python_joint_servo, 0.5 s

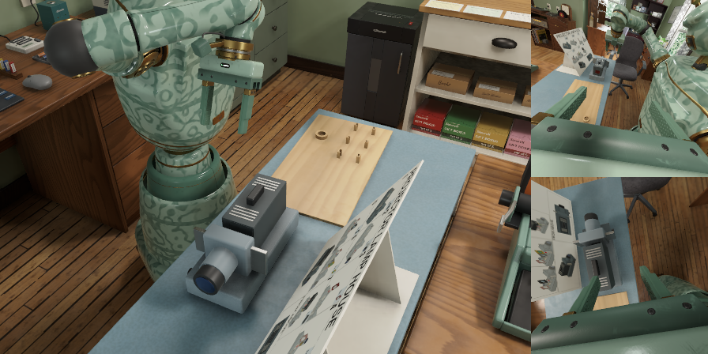R joints 150 58 -114 119 -136 145 82, 433 -352 256, 4 -41 -91, -100 -7 -1, 70. L joints 22 108 7 125 -17 68 -92, 368 194 356, -1 -95 -30, -100 0 3, 110. Torso joints 215. Base. Camera 896 -989 737, -40 68 -62, 87 50 -1
right.servo_j([2.611, 1.014, -1.994, 2.084, -2.380, 2.528, 1.428])
right.gripper.move(0.070)
left.servo_j([0.389, 1.882, 0.131, 2.186, -0.305, 1.180, -1.602])
left.gripper.move(0.110)
torso.move(0.215)
base.move(0.000, 0.000, 0.000)

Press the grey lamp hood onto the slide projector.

right.servo_j([2.617, 1.011, -1.995, 2.087, -2.374, 2.539, 1.427])
left.servo_j([0.390, 1.883, 0.130, 2.186, -0.305, 1.179, -1.601])
